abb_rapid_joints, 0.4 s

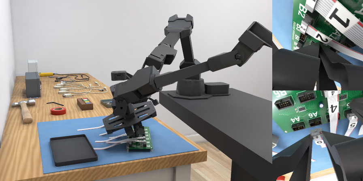R joints 54 41 69 -23 62 76, 440 -58 54, 38 -7 -92, 20 98 0, 16. L joints 38 54 57 44 67 -65, 437 5 24, -29 -58 -76, 94 -5 -33, 0. Camera 622 851 331, -21 -96 -19, -98 22 0
T_ROB_R: MoveAbsJ [54.5,41.0,69.1,-23.1,62.1,75.5], vmax, fine, tool0;
T_ROB_R: g_MoveTo 16.1;
T_ROB_L: MoveAbsJ [38.5,54.1,56.8,43.7,66.8,-65.2], vmax, fine, tool0;
T_ROB_L: g_MoveTo 0.0;

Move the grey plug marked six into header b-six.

T_ROB_R: MoveAbsJ [54.6,40.1,70.2,-23.0,62.0,75.8], vmax, fine, tool0;
T_ROB_R: g_MoveTo 6.1;
T_ROB_L: MoveAbsJ [38.5,54.1,56.7,43.7,66.9,-65.2], vmax, fine, tool0;
